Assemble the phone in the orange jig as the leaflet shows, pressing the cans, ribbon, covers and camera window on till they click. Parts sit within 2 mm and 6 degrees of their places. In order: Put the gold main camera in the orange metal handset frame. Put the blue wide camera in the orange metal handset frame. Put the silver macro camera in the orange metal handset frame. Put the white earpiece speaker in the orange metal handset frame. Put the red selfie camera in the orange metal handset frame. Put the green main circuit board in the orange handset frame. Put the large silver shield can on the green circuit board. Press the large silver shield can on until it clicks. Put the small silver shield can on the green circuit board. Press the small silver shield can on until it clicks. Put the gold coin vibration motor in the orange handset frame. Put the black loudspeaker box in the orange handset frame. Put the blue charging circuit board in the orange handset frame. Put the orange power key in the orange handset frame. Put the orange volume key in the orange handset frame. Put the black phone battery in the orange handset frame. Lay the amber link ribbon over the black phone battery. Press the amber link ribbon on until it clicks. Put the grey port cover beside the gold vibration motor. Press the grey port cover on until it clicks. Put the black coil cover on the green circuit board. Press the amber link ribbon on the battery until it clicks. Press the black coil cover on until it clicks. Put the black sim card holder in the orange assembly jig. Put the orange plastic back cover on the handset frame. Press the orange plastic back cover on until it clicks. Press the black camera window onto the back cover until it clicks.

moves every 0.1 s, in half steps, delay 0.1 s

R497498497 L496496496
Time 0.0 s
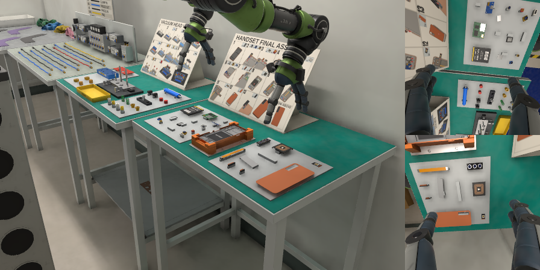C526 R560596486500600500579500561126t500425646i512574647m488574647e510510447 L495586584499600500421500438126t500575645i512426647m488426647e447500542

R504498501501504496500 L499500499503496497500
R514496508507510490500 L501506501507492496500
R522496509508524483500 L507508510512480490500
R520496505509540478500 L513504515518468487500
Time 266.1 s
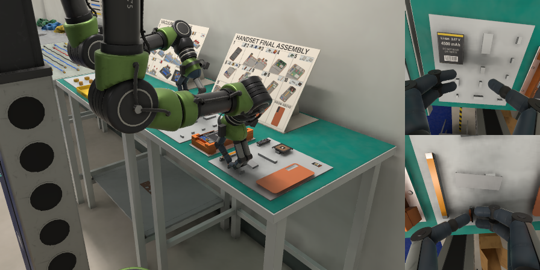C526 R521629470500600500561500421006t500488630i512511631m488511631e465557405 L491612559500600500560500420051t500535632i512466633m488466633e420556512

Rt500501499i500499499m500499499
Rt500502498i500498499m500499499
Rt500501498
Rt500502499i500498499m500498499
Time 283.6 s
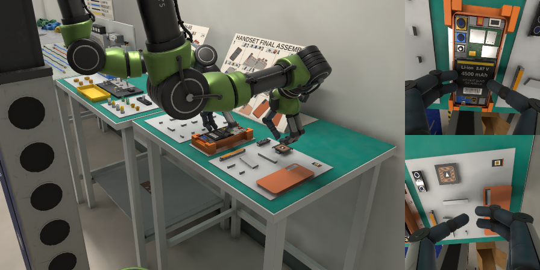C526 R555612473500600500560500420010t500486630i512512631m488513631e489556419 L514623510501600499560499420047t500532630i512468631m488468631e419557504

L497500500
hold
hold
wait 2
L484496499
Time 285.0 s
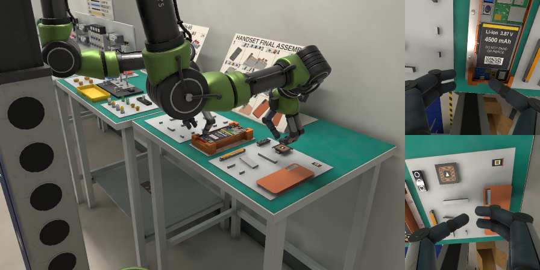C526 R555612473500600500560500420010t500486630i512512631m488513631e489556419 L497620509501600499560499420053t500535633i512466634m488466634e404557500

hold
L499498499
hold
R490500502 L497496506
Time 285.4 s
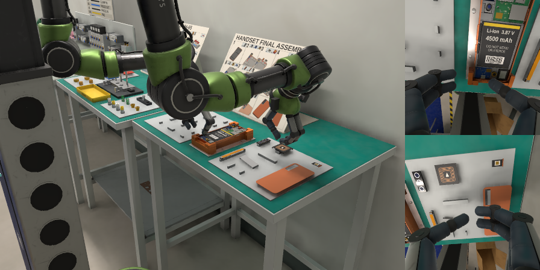C526 R555612473500600500560500420010t500486630i512512631m488513631e489556420 L497620509501600499560499420053t500535633i512466634m488466634e403557499

R481506507 L497496521
R460516515 L494492548
R436528526 L489488581
R413536535 L486482606
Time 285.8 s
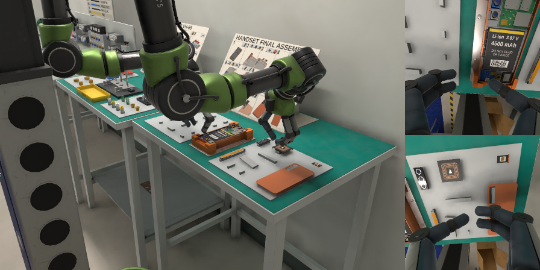C526 R551614474500600500560500420010t500486630i512512631m488513631e487557419 L497619513501600499560499420053t500535633i512466634m488466634e404557499

R399542541 L483480621
R395544543 L482478629501500501500
R396546541 L482480631
R410540535 L483480633
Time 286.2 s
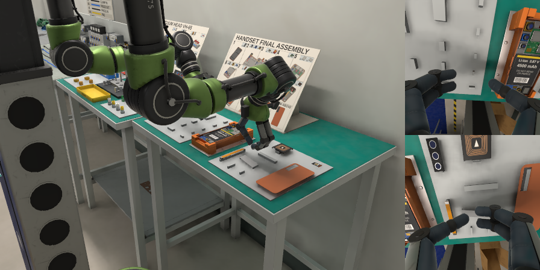C526 R537620481500600499560499420010t500486630i512512631m488513631e479558415 L495616531501600499560498420053t500535633i512466634m488466634e409558501

R431530524 L485480628
R455518514 L486482611503500503500
R475510507 L488486583
L490490553
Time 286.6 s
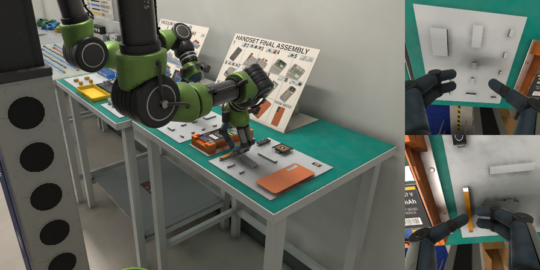C526 R524626486500600499560499420010t500486630i512512631m488513631e474558412 L492613554500600499560499420053t500535633i512466634m488466634e417557509

R497500500
L498496509
hold
hold
hold
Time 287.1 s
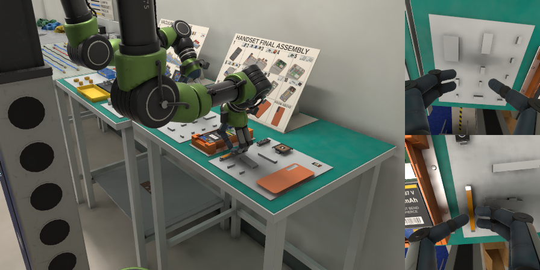C526 R524626486500600500560500420010t500486630i512512631m488513631e474558411 L491612559500600500560500420053t500535633i512466634m488466634e420556512

hold
hold
hold
L500498497
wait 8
R499504499
R499510499
R499512499
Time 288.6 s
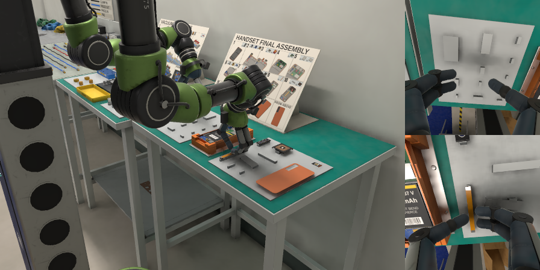C526 R524627486500600500560500420010t500486630i512512631m488513631e474558411 L491612559500600500560500420053t500535633i512466634m488466634e420556512

R497512500
R497510500
R499508499
hold
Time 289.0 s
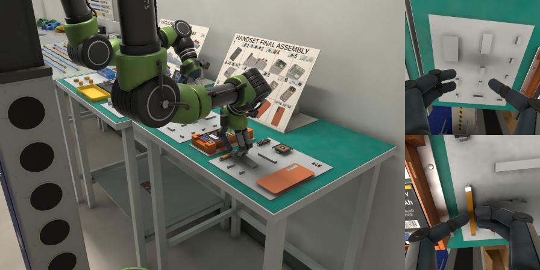C526 R524629486500600500560500420010t500486630i512512631m488513631e474558412 L491612559500600500560500420053t500535633i512466634m488466634e420556512

hold
hold
Rt500504500i500495500m500496500
Rt500505500i500494500m500495500
Rt500505500m500495500
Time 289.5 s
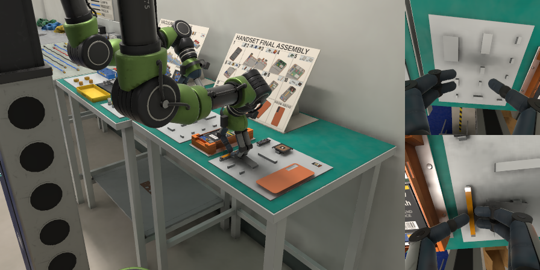C526 R524629486500600500560500420006t500488630i512511631m488512631e474558412 L491612559500600500560500420053t500535633i512466634m488466634e420556512

Rt500505500i500495499m500495500
Rt500501500i500498499m500499500
Rt500502498i500498498m500499499
hold
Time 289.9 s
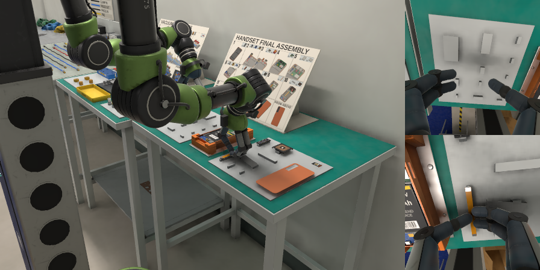C526 R524629486500600500560500420000t500491630i512507631m488508631e474558412 L491612559500600500560500420053t500535633i512466634m488466634e420556512

Rt500502499i500497499m500498499
hold
hold
R499494499
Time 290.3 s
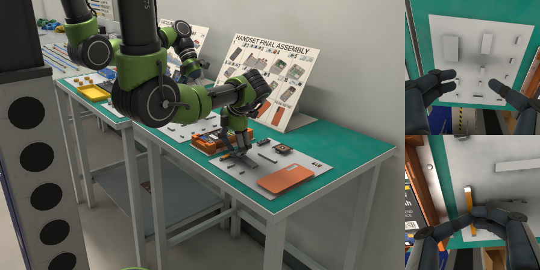C526 R524629486500600500560500420000t500492628i512506631m488507630e474558412 L491612559500600500560500420053t500535633i512466634m488466634e420556512

R497484500
R492468512
R486456528501500501500
R476456554503502503500
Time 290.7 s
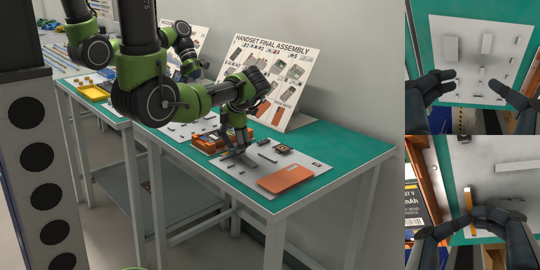C526 R523627487500600500560500420000t500492629i512506631m488507631e474558411 L491612559500600500560500420053t500535633i512466634m488466634e420556512

R465466578
R459484594503502503500
R456500597502502504500
R464508583503502503500
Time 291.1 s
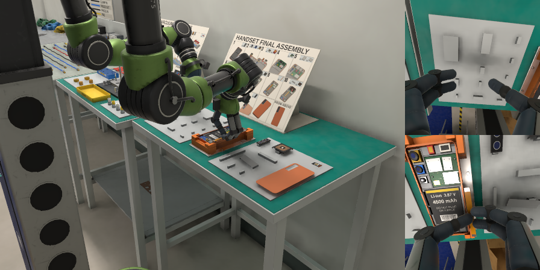C526 R518621500499600501559501419000t500492629i512506631m488507630e477558415 L491612559500600500560500420053t500535633i512466634m488466634e420556512

R474510560503502503500
R483508531
hold
R496500502
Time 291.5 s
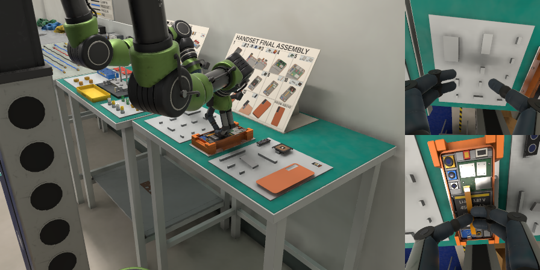C526 R514623510498600502558503419000t500492629i512506631m488507630e480557421 L491612559500600500560500420053t500535633i512466634m488466634e420556512

hold
hold
L500500500
hold
hold
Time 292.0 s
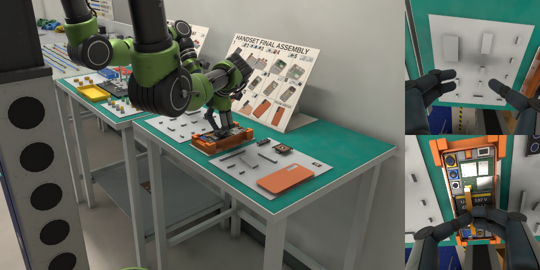C526 R513623510497600502558503419000t500492629i512506631m488507630e480557421 L491612559500600500560500420053t500535633i512466634m488466634e420556512

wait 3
R500504497504500501500
R500506497507502504500
R501506496
hold
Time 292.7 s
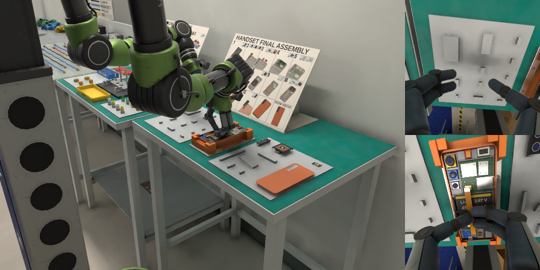C526 R513624510497600504558505419000t500492629i512506631m488507630e480557421 L491612559500600500560500420053t500535633i512466634m488466634e420556512

hold
hold
hold
R497500497i500499500
hold
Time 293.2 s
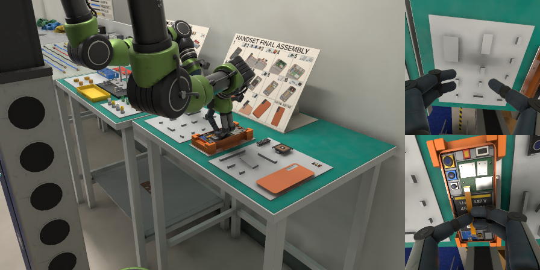C526 R514624510496600505557507418000t500492629i512506631m488507630e480557420 L491612559500600500560500420053t500535633i512466634m488466634e420556512

hold
R499498499
hold
Rt500501500
hold
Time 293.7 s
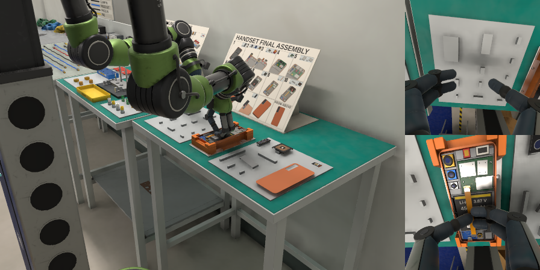C526 R513624510496600505557507418000t500492629i512506631m488507631e480557420 L491612559500600500560500420053t500535633i512466634m488466634e420556512

Rt500500499i500500499m500500499
Rt500498500i500502500m500502500
Rt500497500i500504500m500503500
Rt500496501i500505500m500504500
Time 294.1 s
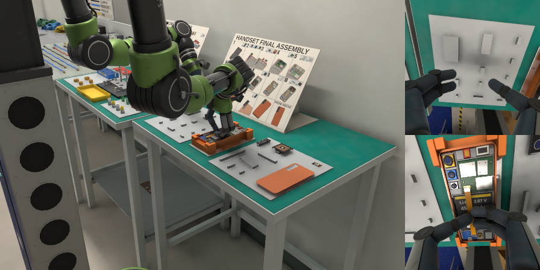C526 R513624510496600505557507418000t500491629i512506630m488508630e480557420 L491612559500600500560500420053t500535633i512466634m488466634e420556512

Rm500503500
hold
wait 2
R499496499
R499494499t500497500i500503500m500503500
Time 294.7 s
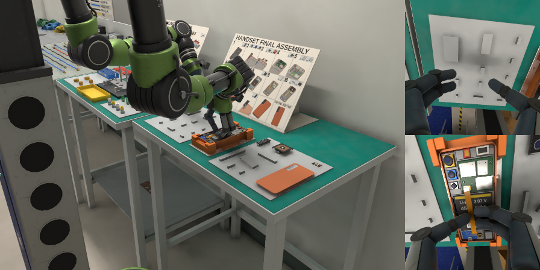C526 R513624510496600505557507418006t500488630i512511630m488511630e480557420 L491612559500600500560500420053t500535633i512466634m488466634e420556512

R493492505501498501500
R491492510503496500500
R488494516503496500500
R487498518503496500500
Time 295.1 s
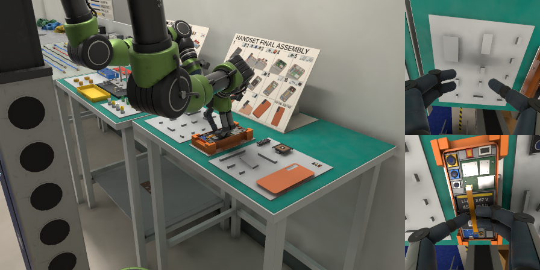C526 R513623511495600506558507419010t500486630i512513630m488513630e480557421 L491612559500600500560500420053t500535633i512466634m488466634e420556512

R489502512
R495504506501498501500
R497506500
R499506499
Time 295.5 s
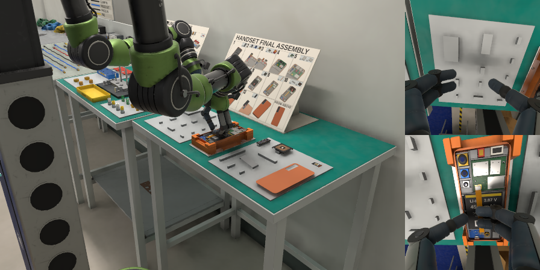C526 R511623513495600507560508420012t500485630i512514630m488514631e481557422 L491612559500600500560500420053t500535633i512466634m488466634e420556512

R499506499
R499506499
R499506499i500501501
hold
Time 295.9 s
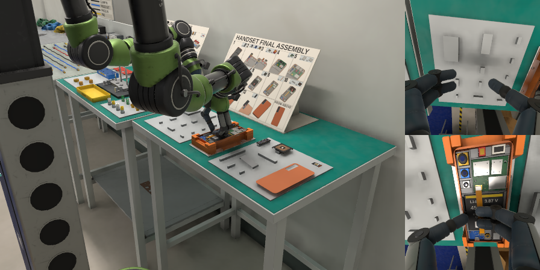C526 R511624513495600507560509420011t500485629i512513630m488514630e481557422 L491612559500600500560500420053t500535633i512466634m488466634e420556512

R499506499m500501501
hold
hold
R499508499i500502502m500501502
R499510499
hold
R499512499
hold
Rm500501503
Rt500499501
Ri500503503m500502503
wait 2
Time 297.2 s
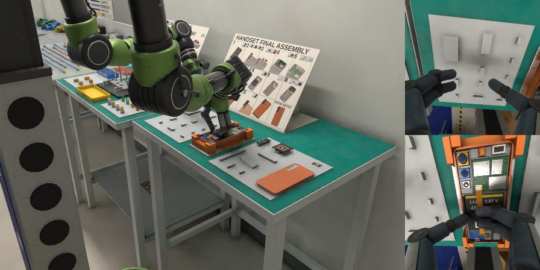C526 R511624513495600507560508420011t500485629i512513630m488514630e481557422 L491612559500600500560500420053t500535633i512466634m488466634e420556512

R499504499
R500496497
R503488494i500503503m500502503
R507482490m500502503
R509478484m500501501
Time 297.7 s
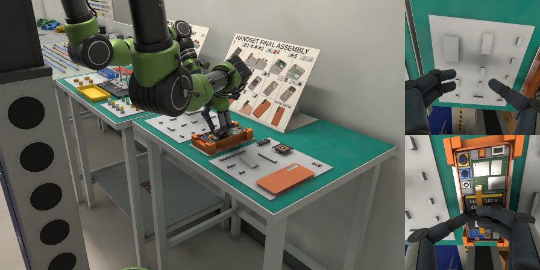C526 R511623513495600507560508420014t500485630i512515632m488515632e481557422 L491612559500600500560500420053t500535633i512466634m488466634e420556512

R510480480i500499499m500499499
Ri500498498m500498498
R504494490t500500499m500499498
hold
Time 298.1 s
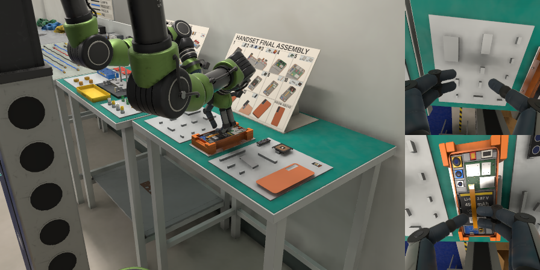C526 R513621511495600507560509420013t500484630i512515632m488515632e480557420 L491612559500600500560500420053t500535633i512466634m488466634e420556512

hold
hold
hold
R500500497500492500500
R503500494500482500500
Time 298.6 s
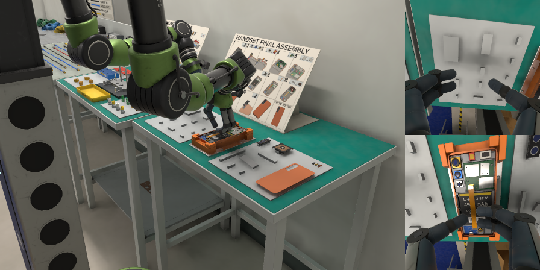C526 R513620511495600507560509420013t500485629i512514631m488514631e480557420 L491612559500600500560500420053t500535633i512466634m488466634e420556512

R504500490500466500500
R508500485501450501500
R509500484501438501500
R510498482501430501500
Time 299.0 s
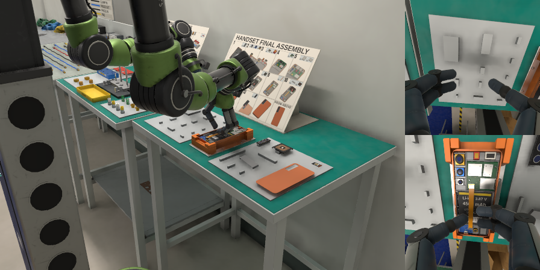C526 R514621509494600506572509431013t500485629i512514631m488514631e482557422 L491612559500600500560500420053t500535633i512466634m488466634e420556512

R509498481500428500500
R510498480499428501500
R509498481499428501500
R510500480500430500500
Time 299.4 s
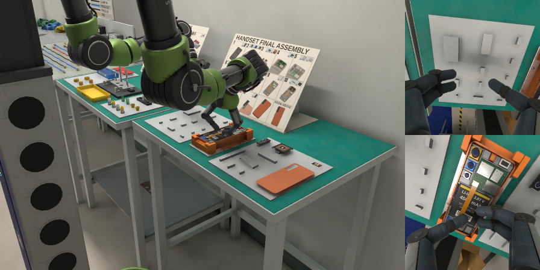C526 R516621506491600504594509466013t500485629i512514631m488514631e487556429 L491612559500600500560500420053t500535633i512466634m488466634e420556512

R507500480507436493500
R509500478516444485500
R507498477521448476500
R506498476525448472500
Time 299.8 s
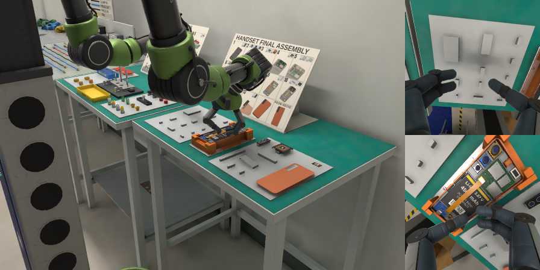C526 R517621504492600503600508500013t500485629i512514631m488514631e489555431 L491612559500600500560500420053t500535633i512466634m488466634e420556512

R504498477524442468500
R507500477521436465500
R509500478516430464500
R509502478511424464500
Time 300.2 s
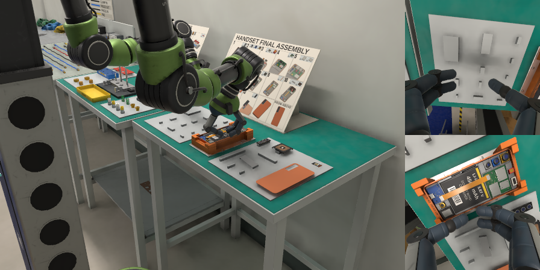C526 R519621500506598517594489531013t500485629i512514631m488514631e483557424 L491612559500600500560500420053t500535633i512466634m488466634e420556512

R507500480505416464500
R507500480498412466500
R506500478491408468500
R509500478484408473500
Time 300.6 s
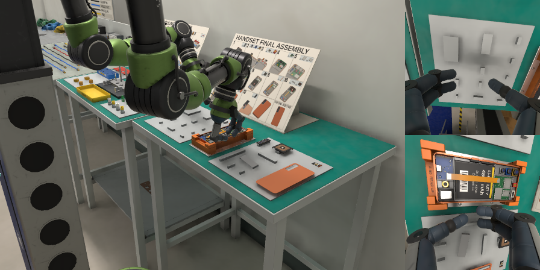C526 R521621497516594529562467572013t500485629i512514631m488514631e479557419 L491612559500600500560500420053t500535633i512466634m488466634e420556512

R509500478476408476500
R509498481471412479500
R510498482467416483500
R509498484463422488500
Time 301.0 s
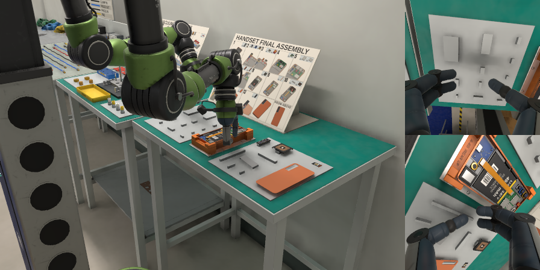C526 R523621493515595527511471595013t500485629i512514631m488514631e478557418 L491612559500600500560500420053t500535633i512466634m488466634e420556512

R510500482460428494500
R509498484457436497500
R510498482457442500500
R509500484459448504500
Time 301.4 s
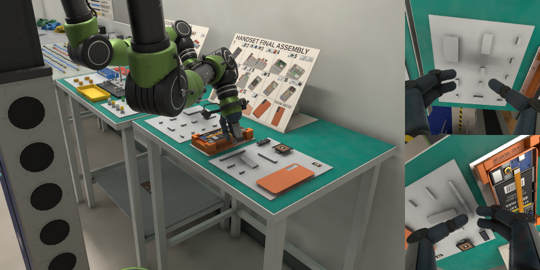C526 R524621490511599511468493594013t500485629i512514631m488514631e479557422 L491612559500600500560500420053t500535633i512466634m488466634e420556512

R510500482465448503500
R509500481473446503500
R509498481483440501500
R509500478492434500500
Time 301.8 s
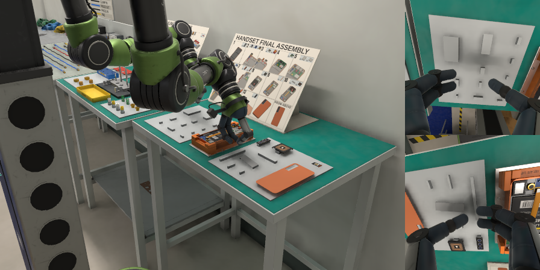C526 R526621487509599492440511579013t500485629i512514631m488514631e480557425 L491612559500600500560500420053t500535633i512466634m488466634e420556512

R509500478499430499500
R509500478500430497500
R509498478500428497500
R509500478500428497500
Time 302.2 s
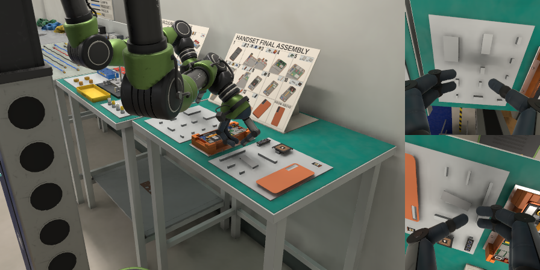C526 R528621484512599493414514549013t500485629i512514631m488514631e477558417 L491612559500600500560500420053t500535633i512466634m488466634e420556512

R509500478501428499500
R509500478501428499500
R510504480501428499500
R512510478501428499500t500498501i500502500m500502500
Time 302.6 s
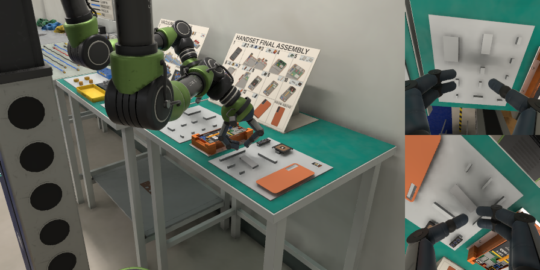C526 R530622481514599498401514510013t500485629i512514631m488514631e472557405 L491612559500600500560500420053t500535633i512466634m488466634e420556512

R510522480503430497500
R509530481503434497500
R508528485503448497500t500499500
R507520490503462497500
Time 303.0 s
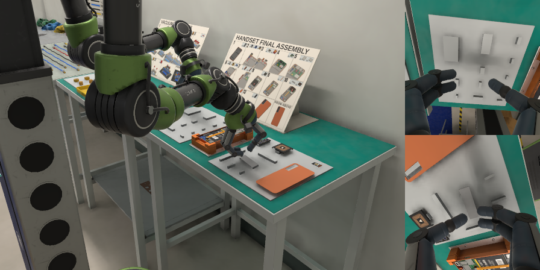C526 R531624478514599503405514474015t500483630i512516631m488516631e466556396 L491612559500600500560500420053t500535633i512466634m488466634e420556512

R504512493
R501506496501490499500
hold
hold
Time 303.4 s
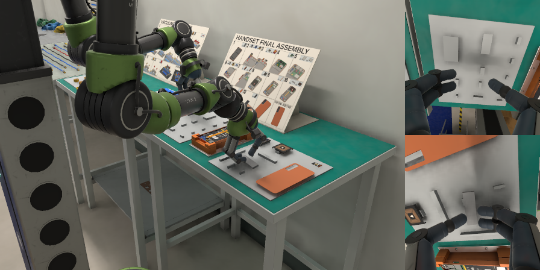C526 R533628477514599507413516454017t500482630i512516631m488516631e463555394 L491612559500600500560500420053t500535633i512466634m488466634e420556512

hold
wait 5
R500504500
R501510501499500501500
R501512501
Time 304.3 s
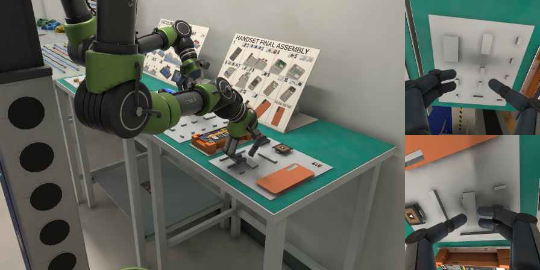C526 R533628477514599507413516454017t500482630i512516631m488516631e463555394 L491612559500600500560500420053t500535633i512466634m488466634e420556512

R503512503500502503500
R501510501
R500508500
hold
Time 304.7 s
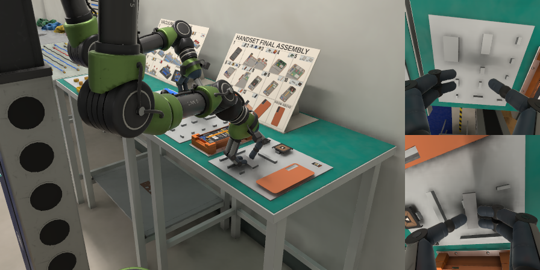C526 R533630477513599507412515455017t500482630i512516631m488516631e464555396 L491612559500600500560500420053t500535633i512466634m488466634e420556512

hold
hold
Rt500505500i500494500m500495500
hold
